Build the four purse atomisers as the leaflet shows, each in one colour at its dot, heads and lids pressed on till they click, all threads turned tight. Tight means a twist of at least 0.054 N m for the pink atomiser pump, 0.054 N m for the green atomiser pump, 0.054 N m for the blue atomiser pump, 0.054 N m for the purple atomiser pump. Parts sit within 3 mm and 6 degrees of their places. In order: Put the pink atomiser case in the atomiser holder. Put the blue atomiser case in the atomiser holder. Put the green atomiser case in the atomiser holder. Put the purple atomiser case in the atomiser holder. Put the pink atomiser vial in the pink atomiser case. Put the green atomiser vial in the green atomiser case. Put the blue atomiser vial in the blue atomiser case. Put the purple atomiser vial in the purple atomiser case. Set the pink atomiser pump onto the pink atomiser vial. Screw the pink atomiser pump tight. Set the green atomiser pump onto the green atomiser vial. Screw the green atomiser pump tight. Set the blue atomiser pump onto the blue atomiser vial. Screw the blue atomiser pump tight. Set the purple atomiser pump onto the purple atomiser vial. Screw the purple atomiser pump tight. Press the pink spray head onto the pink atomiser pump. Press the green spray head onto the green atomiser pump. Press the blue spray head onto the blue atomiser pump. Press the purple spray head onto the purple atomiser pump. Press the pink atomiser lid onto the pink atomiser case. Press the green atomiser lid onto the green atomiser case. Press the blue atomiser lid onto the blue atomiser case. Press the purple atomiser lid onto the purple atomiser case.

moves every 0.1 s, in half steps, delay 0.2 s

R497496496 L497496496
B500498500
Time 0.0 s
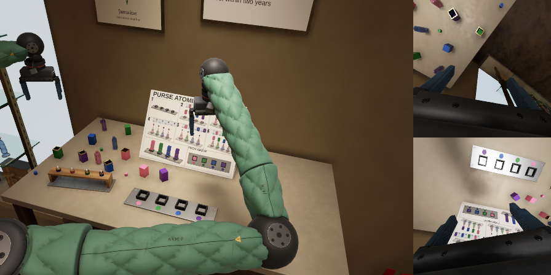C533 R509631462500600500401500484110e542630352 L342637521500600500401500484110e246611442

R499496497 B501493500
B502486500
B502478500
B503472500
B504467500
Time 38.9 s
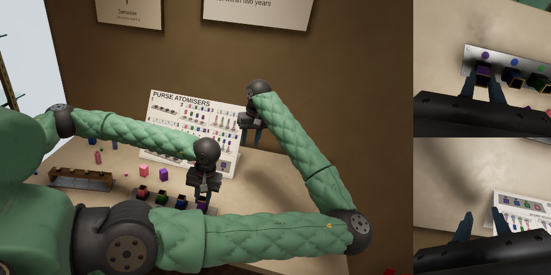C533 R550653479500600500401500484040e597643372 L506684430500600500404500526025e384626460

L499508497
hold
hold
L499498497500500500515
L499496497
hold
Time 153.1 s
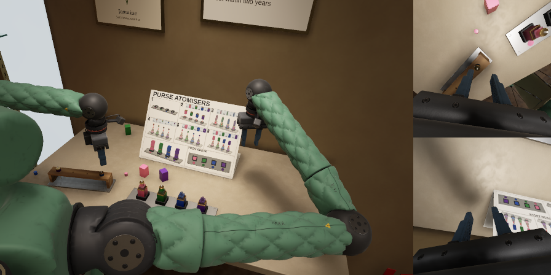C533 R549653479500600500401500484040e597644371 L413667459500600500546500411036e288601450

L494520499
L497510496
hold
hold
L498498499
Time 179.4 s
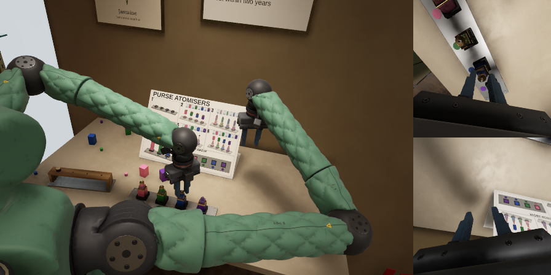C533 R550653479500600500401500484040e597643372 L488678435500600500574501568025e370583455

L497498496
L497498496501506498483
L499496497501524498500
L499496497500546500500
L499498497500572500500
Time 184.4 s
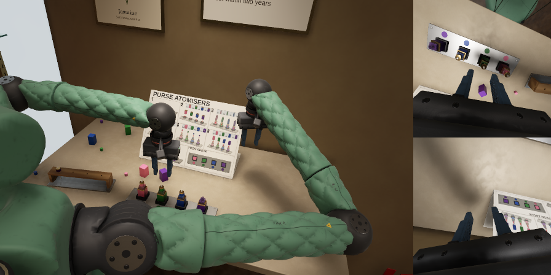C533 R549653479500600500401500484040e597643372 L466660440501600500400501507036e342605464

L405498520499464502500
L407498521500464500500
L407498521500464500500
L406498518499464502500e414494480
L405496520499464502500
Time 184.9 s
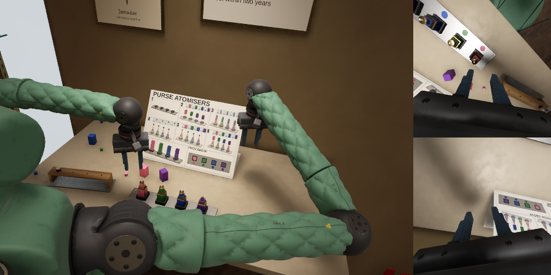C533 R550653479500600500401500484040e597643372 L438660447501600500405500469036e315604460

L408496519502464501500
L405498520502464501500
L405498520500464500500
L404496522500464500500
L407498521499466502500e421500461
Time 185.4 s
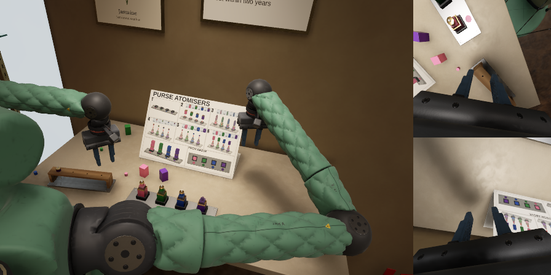C533 R550653479500600500401500484040e597644372 L413660453501600500422501438036e289603451

L408498519499464502500
L408496519500464500500
L405498520500464500500
L407502521502464501500
L412512519502466501500e436512453
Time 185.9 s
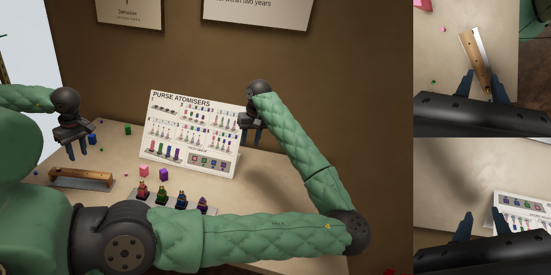C533 R550653479500600500401500484040e597644372 L390660458500600500444500417036e265604437

L420522517499470502500e447512458
L441534511499478502500
L461542507500484500500
L480536504
L489528499
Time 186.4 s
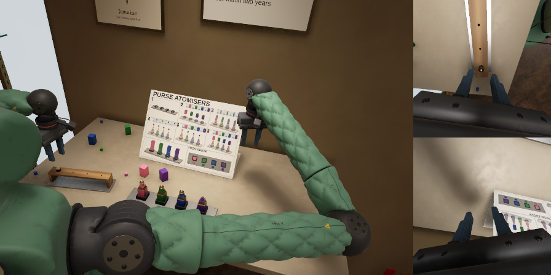C533 R550653479500600500401500484040e597644371 L371668463500600500466500406036e251609426

L496514498502498501500
L497506496
L499500497500500500500
hold
hold
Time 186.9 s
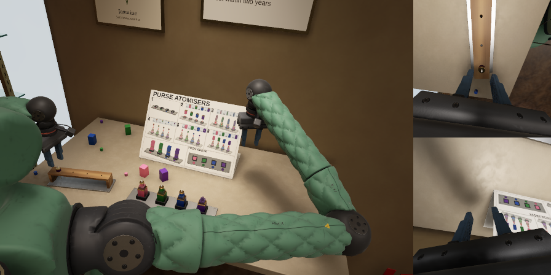C533 R550653479500600500401500484040e597644371 L370672463500600500468500405036e250612426

hold
L499512497
L499526497
L498532499
L498530499
L499524497
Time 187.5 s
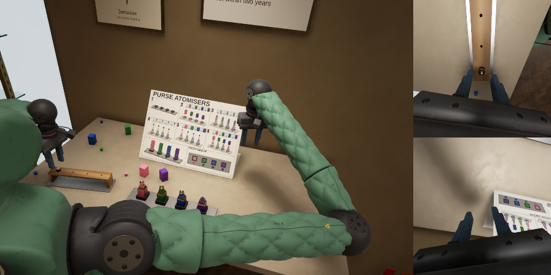C533 R550653479500600500401500484040e597644371 L370676463500600500468500405036e250615427

L497514496
L497506496
hold
hold
L498498499500500500472
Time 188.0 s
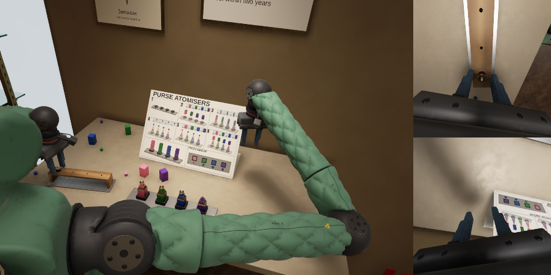C533 R550653479500600500401500484040e597644371 L370682463500600500468500405036e250617427

hold
hold
L499496497
hold
Le502520505
L499498497e505538507
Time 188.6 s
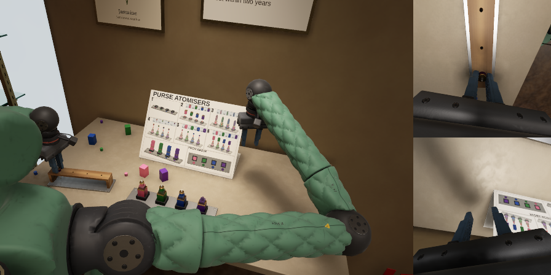C533 R550653479500600500401500484040e597644371 L370682463500600500468500405016e250617427

Le503552508
Le504556506
Re499494506 Le504556506
Le505558507
Re502478501 Le508552506
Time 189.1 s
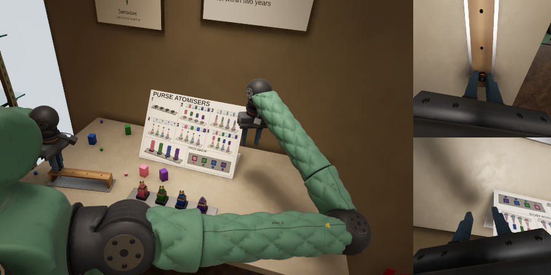C533 R549653479500600500401500484040e596645372 L370682463500600500468500405016e249630427

L499490497
L499464497e504480506
Re500494504 L497442496e505462507
Re500482504 L501408498e507452508
L519402494500494500500e525446521
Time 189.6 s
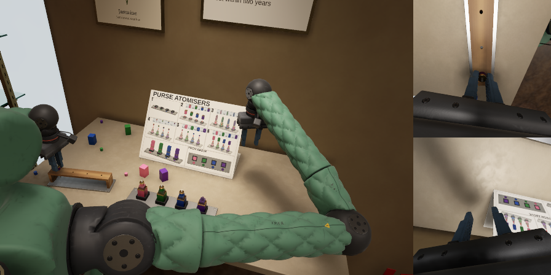C533 R550653479500600500401500484040e596645372 L370675463500600500468500405016e250631428

L548420484500480500500
L577440480500470500500
L589468477500466500500
L596488473500464500500
L596494472501462498500
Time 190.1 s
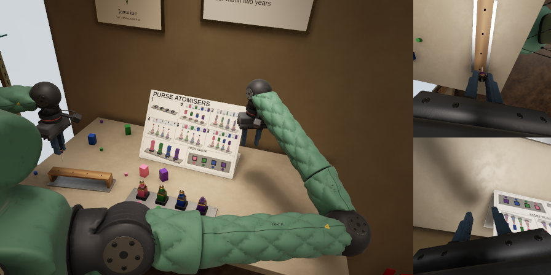C533 R550653479500600500401500484040e597644372 L383657460499600500484500401016e263618438

L596496472501462498500
L594498473501462498500e596480550
L598498473501462498500
L598498473501462498500
L596498473500462500500
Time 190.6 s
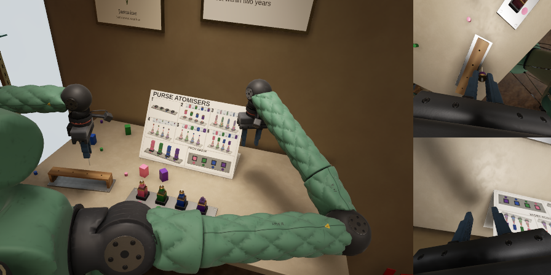C533 R550653479500600500401500484040e597643372 L410656454499600500520500402016e288612452

L598496473500462500500
L596498472501462498500
L598498473501462498500
L596496472501462498500
L596496472501462498500
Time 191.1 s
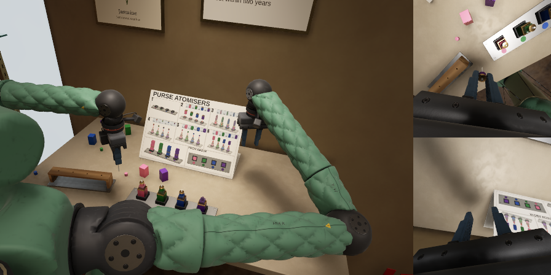C533 R550653479500600500401500484040e597643372 L440656446499600500557500418016e316607461

L596498473501464498500
L598498473500462500500
L596496473500462500500
L594496473501464498500
L594498473501462498500
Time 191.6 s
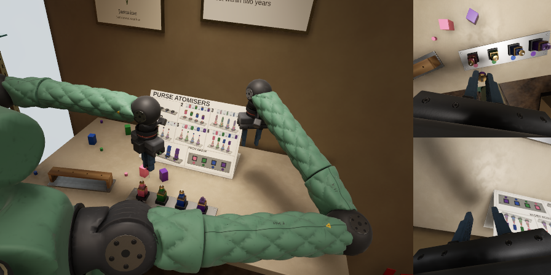C533 R550653479500600500401500484040e597643372 L465656440499600499581501441016e345602463

L596498473501462498500
L596498473501464498500
L591500474501464498500
L581506475501468498500
L565512481501474498500
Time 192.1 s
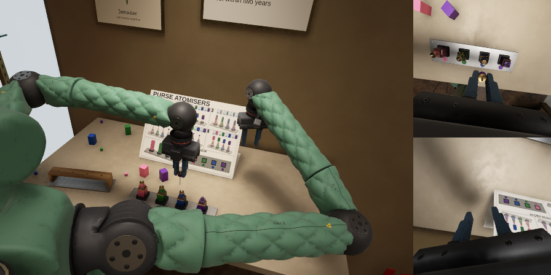C533 R550653479500600500401500484040e597643372 L495657433499600499597500476016e371598459

L546518487501482498500
L526520493501490498500e536526495
L510518494500494500500e526542502
L502510496
hold
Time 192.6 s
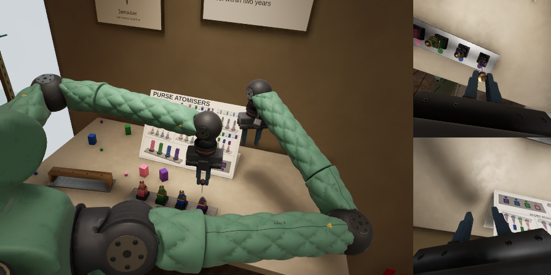C533 R550653479500600500401500484040e597643372 L506661430500600500600500491016e383602457

L499498497
hold
hold
hold
L496506498
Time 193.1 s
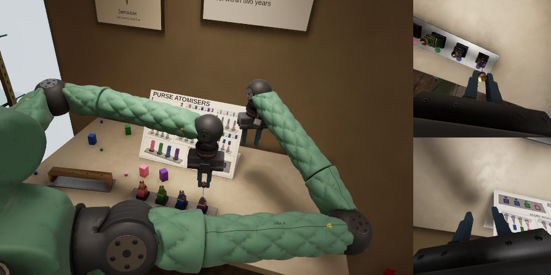C533 R550653479500600500401500484040e597643372 L507663430500600500600500492016e383603457

L496516498
L499524497
L499530497
L499532497
L499532497
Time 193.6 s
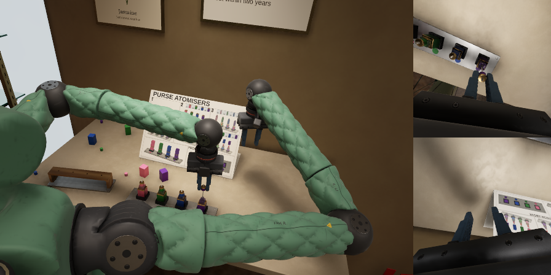C533 R550653479500600500401500484040e597643372 L507668430500600499600500492016e383605458

L497528496501500498500
L496522498
L496516498
L499510497
L499504497
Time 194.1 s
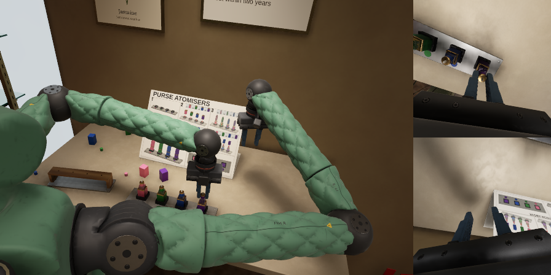C533 R550653479500600500401500484040e597643372 L506676430500600500600500492016e383609458

hold
hold
L499498497500522500500
L499498497500548500500
L499498497500572500500
L499498497500592500500
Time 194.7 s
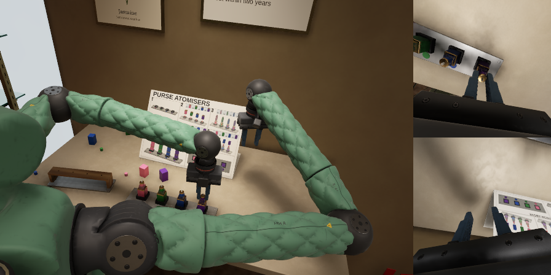C533 R550653479500600500401500484040e597643372 L507677430500600500598500480016e384610458

L499498497500600500500
L499498497501600498500
L499498497501600498500
L496498498500600500500
L497500496500602500500
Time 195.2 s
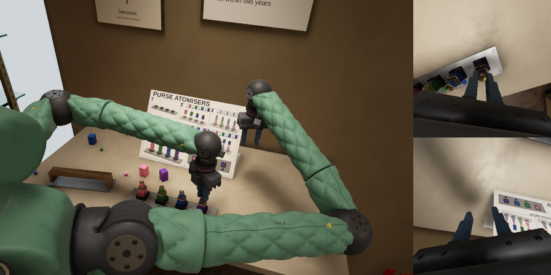C533 R550653479500600500401500484040e597643372 L507677430500600500539500408016e384613459

L499498497498600499500e506528501
L499498497500600500500
L499498497500600500500
L499498497500600500500
L499498497498600499500
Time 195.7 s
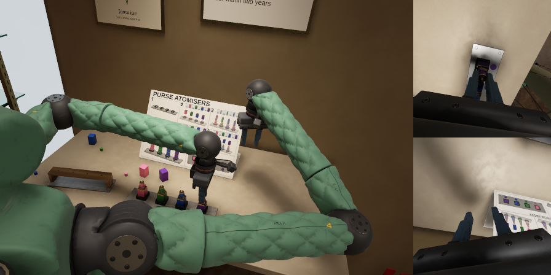C533 R550653479500600500401500484040e597643372 L506677430500600500447500415016e384617459

L499498497498600499500
L499498497501600498500
L499498497501602498500
L499498497500600500500
L499498497500602500500e507520499
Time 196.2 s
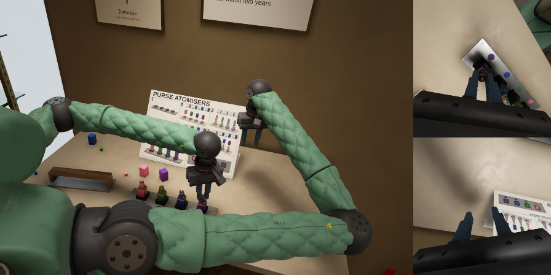C533 R550653479500600500401500484040e597643372 L506677430500600500400500495016e384620459

L499498497500598500500
L499498497500600500500
L499498497500602500500
L499498497498602499500
L499498497498594499500
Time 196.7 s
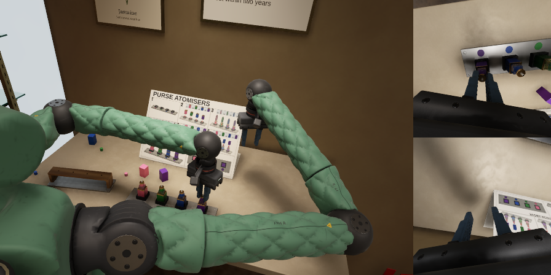C533 R550653479500600500401500484040e597643372 L507677430499600500439499579016e384622460

L497498496501558498500
L497498496501520498500
hold
hold
L499498497500478500510
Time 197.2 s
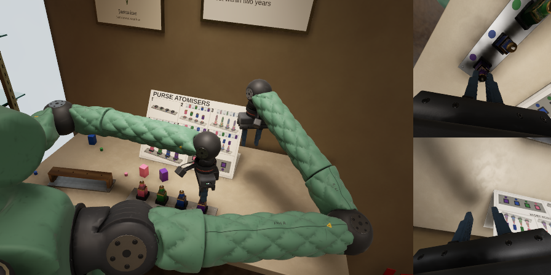C533 R550653479500600500401500484040e597643372 L506677430500600500479500598016e384622460

L499498497500452500509
L499498497500428500500e505510498
L498498499500408500500
L498496499500400500500
L499496497500396500500
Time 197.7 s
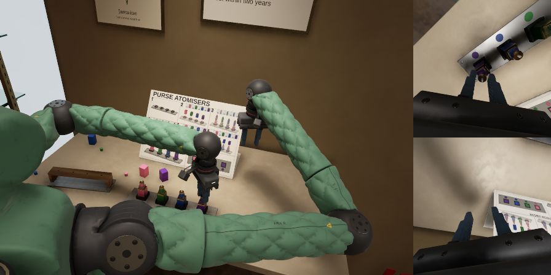C533 R550653479500600500401500484040e597643372 L507677430500600500441500581025e384622460

L497498496500398500500
L497498496500398500500e510504498
L498496499501400498500
L499498497501396498500
L497500496500396500500
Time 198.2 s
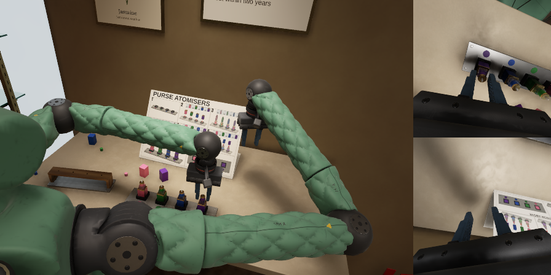C533 R550653479500600500401500484040e597642372 L507677430500600500400500497025e384620460

L499496497500398500500
L498496499500398500500
L497496496500400500500
L497496496500400500500
L498496499500398500500
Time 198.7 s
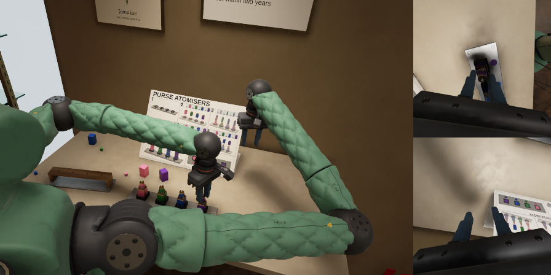C533 R550653479500600500401500484040e597642372 L507677430500600500447500415025e384617459

L498496499500400500500e508504497
L499498497502400501500
L499498497502400501500
L499496497501398498500
L497496496501398498500
